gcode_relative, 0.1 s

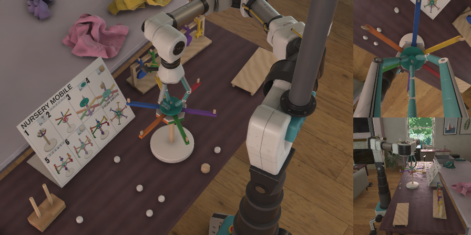R 400 -89 248, 1 -1 -100, -7 -100 1, 21, tips 0 -17 198, 16 8 199, -14 8 198. Base. Camera -165 832 1574, 31 -52 -79, -86 -50 -1

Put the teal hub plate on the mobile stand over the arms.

G91 G1 X0.0 Y0.0 Z0.0 A0.0 B0.0 C0.0 S6.1
